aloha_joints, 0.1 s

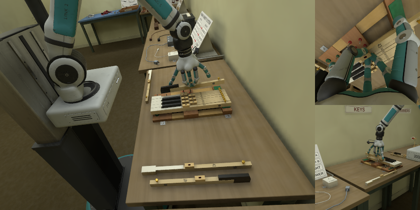R joints -20 21 121 -4 31 114, 506 155 103, 12 0 -99, 0 -100 0, 8, tips 0 -12 146, 89 -29 145, 6 10 146, -7 10 145, -100 -33 140. Torso joints 688. Base. Camera 426 -535 537, -12 78 -61, 98 1 -17
[-0.353, 0.370, 2.114, -0.070, 0.544, 1.984, 0.05, 0.000, -0.012, 0.146, 0.089, -0.029, 0.145, 0.006, 0.010, 0.146, -0.007, 0.010, 0.145, -0.100, -0.033, 0.140, 0.688, 0.000, 0.000, 0.000]

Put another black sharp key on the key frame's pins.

[-0.357, 0.359, 2.139, -0.096, 0.503, 2.020, 0.10, 0.000, 0.019, 0.122, 0.089, -0.029, 0.145, -0.005, -0.016, 0.125, 0.005, -0.013, 0.127, -0.099, -0.032, 0.141, 0.688, 0.000, 0.000, 0.000]
